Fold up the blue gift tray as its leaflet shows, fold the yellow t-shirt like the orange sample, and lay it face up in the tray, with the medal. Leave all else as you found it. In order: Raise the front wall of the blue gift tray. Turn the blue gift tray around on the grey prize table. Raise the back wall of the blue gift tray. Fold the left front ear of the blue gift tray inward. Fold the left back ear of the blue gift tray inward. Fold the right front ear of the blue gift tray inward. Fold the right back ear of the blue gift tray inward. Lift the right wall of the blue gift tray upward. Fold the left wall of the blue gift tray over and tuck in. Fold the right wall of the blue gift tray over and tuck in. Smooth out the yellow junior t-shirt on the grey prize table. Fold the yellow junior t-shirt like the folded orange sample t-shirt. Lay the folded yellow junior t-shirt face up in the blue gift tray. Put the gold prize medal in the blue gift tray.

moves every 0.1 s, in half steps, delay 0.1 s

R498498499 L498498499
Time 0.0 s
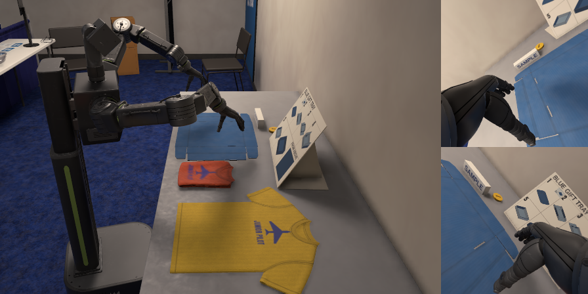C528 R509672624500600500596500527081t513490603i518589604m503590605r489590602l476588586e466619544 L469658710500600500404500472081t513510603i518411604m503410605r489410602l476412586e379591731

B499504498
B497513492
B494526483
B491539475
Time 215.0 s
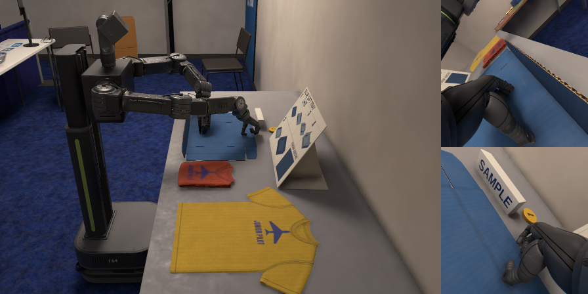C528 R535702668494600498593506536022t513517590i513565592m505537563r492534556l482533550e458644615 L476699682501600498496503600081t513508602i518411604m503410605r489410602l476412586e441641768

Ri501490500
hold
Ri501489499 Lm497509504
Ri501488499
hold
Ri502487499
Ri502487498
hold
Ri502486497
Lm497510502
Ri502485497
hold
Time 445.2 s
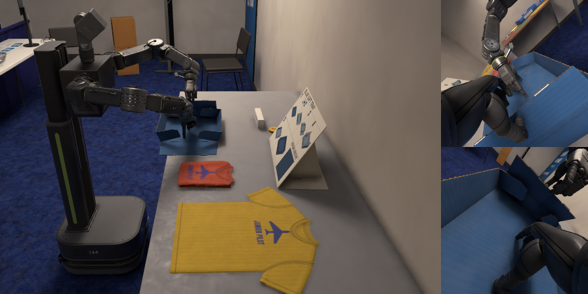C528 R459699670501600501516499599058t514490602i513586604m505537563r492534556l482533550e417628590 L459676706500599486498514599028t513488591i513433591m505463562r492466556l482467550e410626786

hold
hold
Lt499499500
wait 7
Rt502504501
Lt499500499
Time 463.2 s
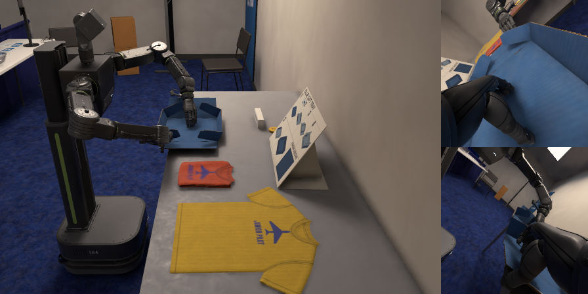C528 R437696628499594535498465594028t514511591i513567591m505537562r492534556l482533550e379638560 L458699700501600498481503598081t513509603i518411604m503410605r490410602l477412586e415629780

R528478507
R526478509496500499500
R528478510496500499500
R527478512494500501500
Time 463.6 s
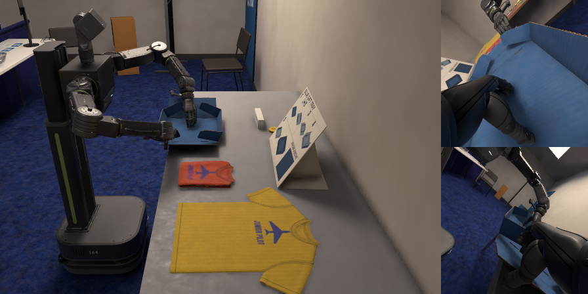C528 R441692630499594534498466594028t514512591i513567591m505537562r492534556l482533550e383637561 L458699700501600498481503598081t513509603i518411604m503410605r490410602l477412586e415629780

R527480512494500501500t498501499
R527480512494500501500
R528480513496500499500
R527480515496500499500t499500499
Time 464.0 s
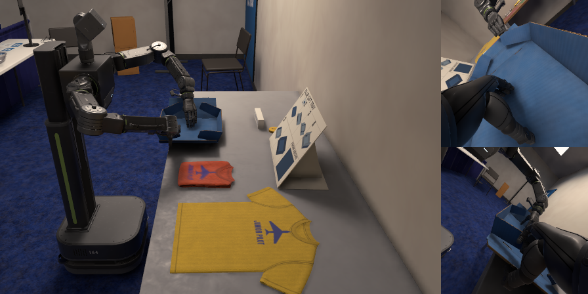C528 R445689631499595531498469595028t513512590i513567591m505537562r492534556l482533550e386636562 L458699700501600498481503598081t513509603i518411604m503410605r490410602l477412586e415629780

R527480515496500499500
R527482515494500501500e528484516
R526482516494500501500
R527484517494500501500
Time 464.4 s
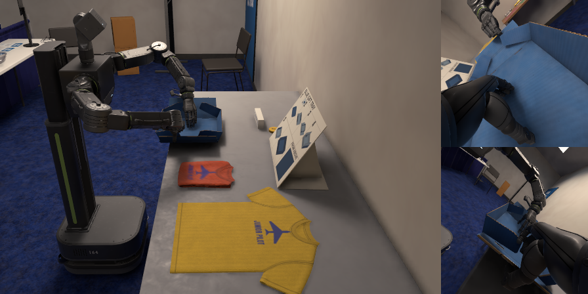C528 R450685634499596529498471596028t513512590i513567591m505537562r492534556l482533550e391633565 L458699700501600498481503598081t513509603i518411604m503410605r490410602l477412586e415629780

R527484517494500498500 Lt500497500
R527484517494500498500 Lm499501502
R526484519494500501500
R526484519494500501500 Lt500497501
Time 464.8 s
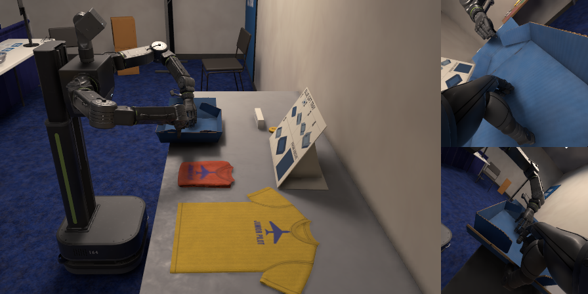C528 R454683636500597526498474597028t513512590i513567591m505537562r492534556l482533550e395632567 L458699700501600498481503598081t513509603i518411604m503410605r490410602l477412586e415629780

R526486519494500501500
R525486520496500499500
R519486524496500499500
R511484527493500499500
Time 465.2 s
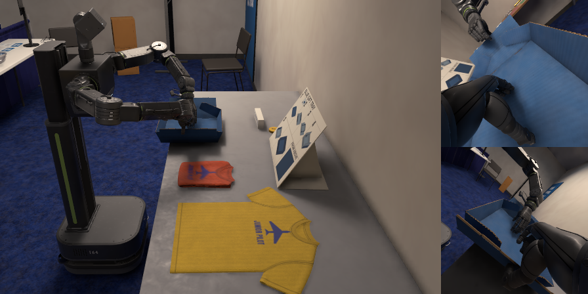C528 R459680640499597523498477597028t513512590i513567591m505537562r492534556l482533550e400630571 L458698700501600497481503598081t513509603i518411604m503410605r490410602l477412586e415629780

R506484531493500499500e517478517
R502486533493500499500
R502488533493500499500 Lt500497500
R500488534492500501500t500501500
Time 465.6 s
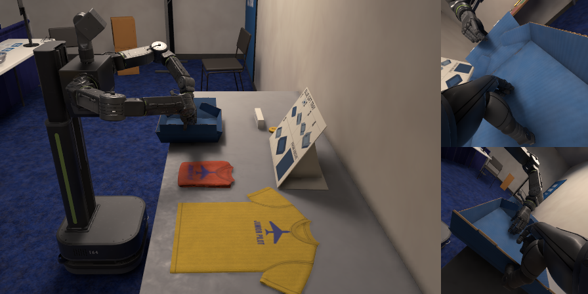C528 R460678644500598519498481598028t513512590i513567591m505537562r492534556l482533550e402627573 L458698700501600497481503598081t513509603i518411604m503410605r490410602l477412586e415629780

R500490534492500501500t501500500
R500492534t500500499 Lt500497501
R500494534496500499500t500500499
R499496536 Lm498501502
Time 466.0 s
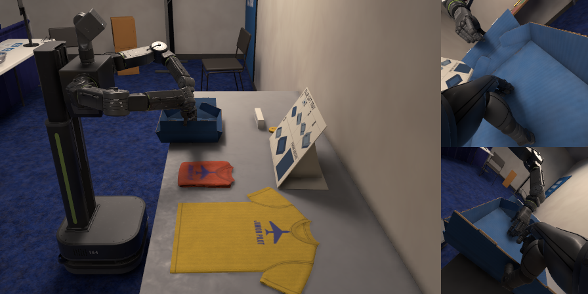C528 R460676650499599514498486599028t513511590i513567591m505537562r492534556l482533550e406624577 L458699700501600497481503598081t513509603i518411604m503410605r490410602l477412586e415629780

R499496536
R499498536e516488518
R500500534
R500502534t501500500
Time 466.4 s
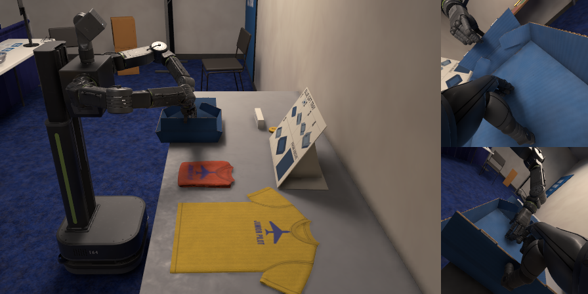C528 R459675656500599513498487599028t513511590i513567591m505537562r492534556l482533550e408623579 L458698700501600497481503598081t513509603i518411604m503410605r490410602l477412586e415629780

R501504530
R502504520
hold
Rt500502499
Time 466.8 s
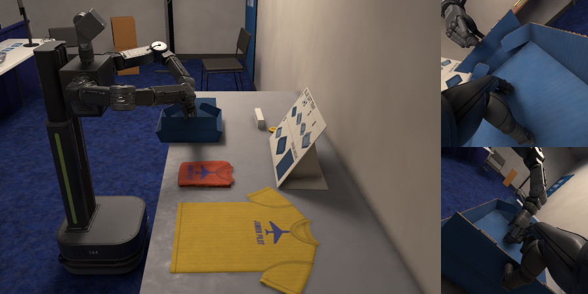C528 R460676661500599513498487599029t514510591i513567591m505537562r492534556l482533550e410622582 L458698700501600497481503598081t513509603i518411604m503410605r490410602l477412586e415629780

Lm499501501
Rt500502499
hold
hold
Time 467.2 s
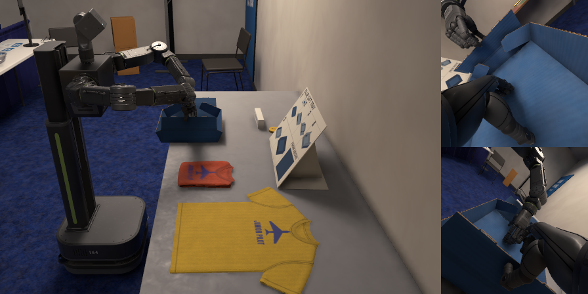C528 R460676661500599514498486599028t514511591i513567591m505537562r492534556l482533550e410622582 L458699700501600498481503598081t513509603i518411604m503410605r490410602l477412586e415629780

R499500502t500502499
Lm499501502
hold
hold
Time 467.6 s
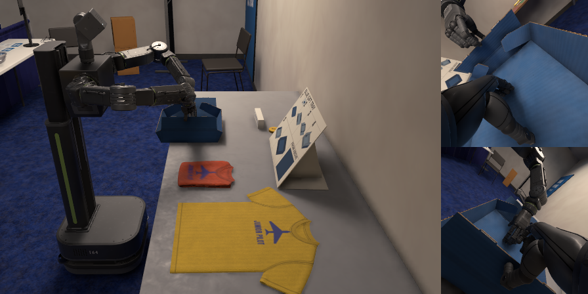C528 R459676661500599514498486599028t514512590i513567591m505537562r492534556l482533550e410622582 L458699700501600498481503598081t513509603i518411604m503410605r490410602l477412586e415629780

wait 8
Rt500500499
hold
hold
hold
hold
hold
Lm499502502
hold
Rt500499500 Lm499502503
hold
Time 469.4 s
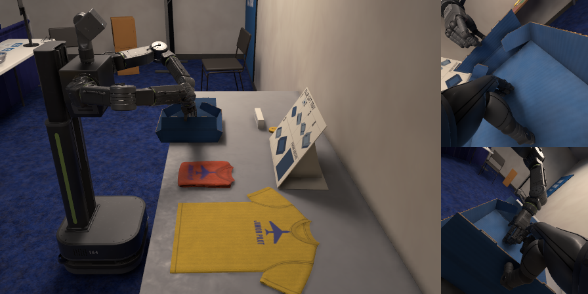C528 R459676661500599514498486599028t514512590i513567591m505537562r492534556l482533550e410622582 L458699700501600498481503598081t513509603i518411604m503410605r490410602l477412586e415629780

hold
hold
Rt500501500
hold
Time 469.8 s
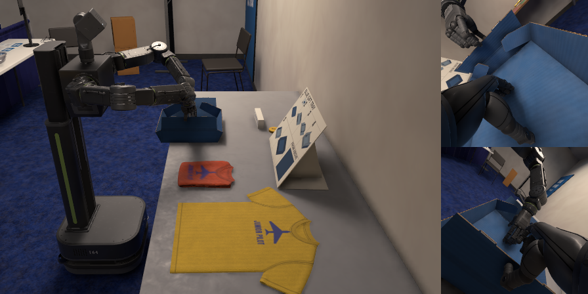C528 R459675661500599513498487599029t514511591i513567591m505537562r492534556l482533550e410622582 L458698700501600497481503598081t513509603i518411604m503410606r490410602l477412586e415629780

hold
Lm499502501
Rt500501499
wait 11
R501500480
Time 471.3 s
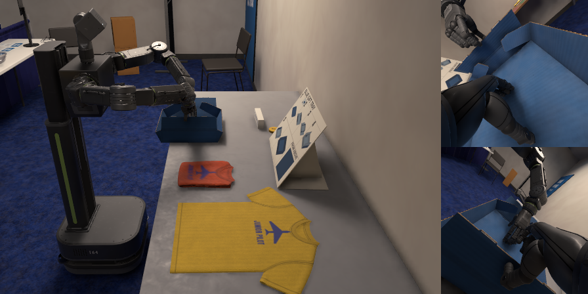C528 R459676661500599513498487599028t514512590i513567591m505537562r492534556l482533550e410622582 L458699700501600497481503598081t513509603i518411604m503410605r490410602l477412586e415629780

R502498460502500501500
R502500444
R503502440504500501500
R502508442504500501500t500499500e472512471
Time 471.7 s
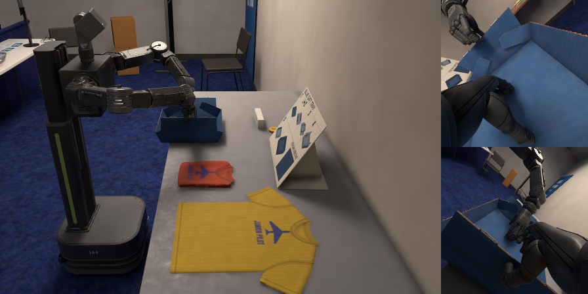C528 R459675654500599514498486599027t514512590i513567591m505537562r492534556l482533550e408624579 L458699700501600498481503598081t513509603i518411604m503410605r490410602l477412586e415629780

R500514440507500501500e475516474
R500520443504500501500e475512477
R502526444500500500500
R502530450494500501500
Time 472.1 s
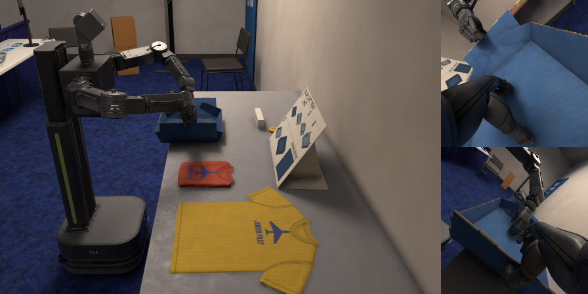C528 R460678643500598518498482598028t514511590i513567591m505537562r492534556l482533550e402627573 L458699700501600498481503598081t513509603i518411604m503410605r490410602l477412586e415629780

R501534452492500501500
R500538456t499500500 Lm499503502
R502540457
R503532456
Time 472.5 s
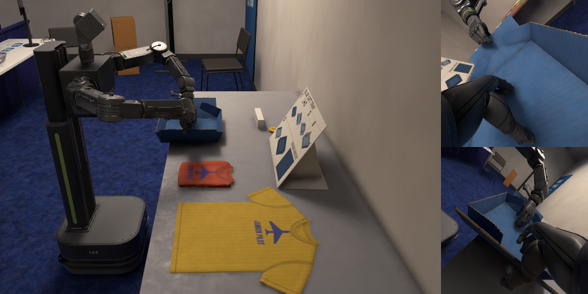C528 R460684635499599514498486599028t513511590i513567591m505537562r492534556l482533550e400629571 L458699700501600498481503598081t513509603i518411604m503410605r490410602l477412586e415629780

R504522454
R505506450
R505494447500500500500
R506486445503500500500e485496490
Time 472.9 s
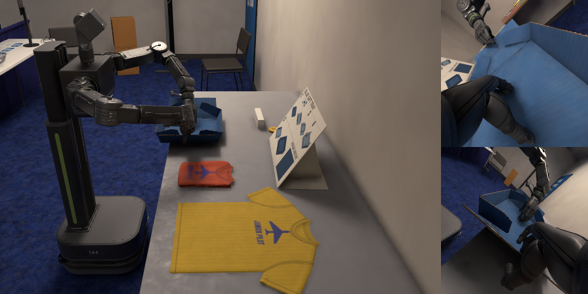C528 R461686626499599514498486599028t513511590i513567591m505537563r492534556l482533550e398631570 L458699700501600498481503598081t513509603i518411604m503410605r490410602l477412586e415629780

R506484443
R506484443504500501500
R506484445504500501500
R504490461
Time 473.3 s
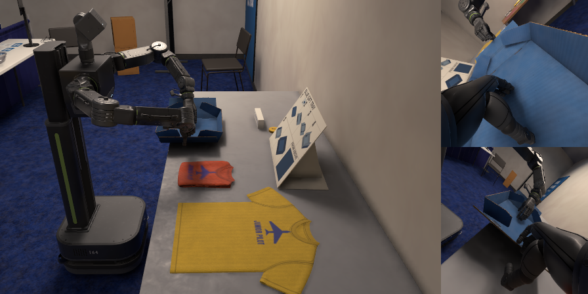C528 R462683616499599517498483599028t513511590i513567591m505537563r492534556l482533550e395631568 L458699700501600498481503598081t513509603i518411604m503410605r490410602l477412586e415629780

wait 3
Lt501497500
hold
hold
R503500500 Lt501497501
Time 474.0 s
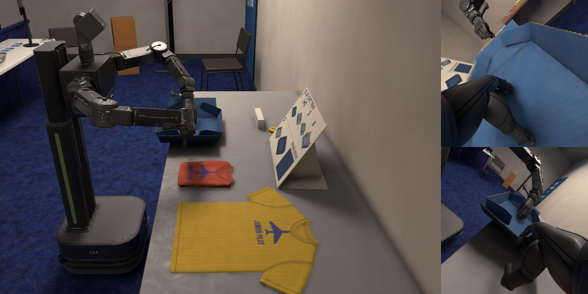C528 R462683614499598517498483598028t513511590i513567591m505537563r492534556l482533550e395631568 L458699700501600498481503598081t513509602i518411604m503410605r490410602l477412586e415629780

R504502498
hold
hold
Lt500496501
hold
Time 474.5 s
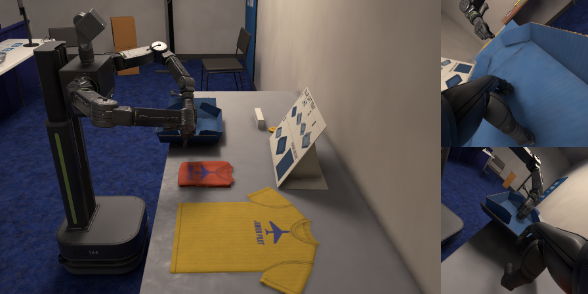C528 R462683614499598517498483598028t513511590i513567592m505537563r492534556l482533550e395631568 L458699700501600498481503598081t513509603i518411604m503410605r490410602l477412586e415629780

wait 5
Rt500500501i500501501
Rt501497506i500505507m500500508r500499502
Rt501491511i502513512m499506524r500498516l501497509
Rt501483512i502515511m498528539r497520541l499506530 Lm499503503
Rt500482507i504515505m499546533r496549543l496532539
Rt500489502m499541517r497551527l493552526
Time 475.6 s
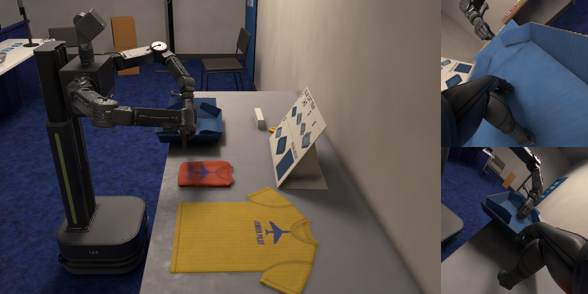C528 R462683614499598517498483598066t514495604i515585605m503561602r489551597l481539581e395631568 L458698700501600497481503598081t513509603i518411604m503410605r490410602l477412586e415629780

Rt499495499i503504499m500526503r500534506l494543508
Rt499498499m500513499r501517498l499522497
Rm500509499l500510495 Lm499503502
Rm500506499l500507496
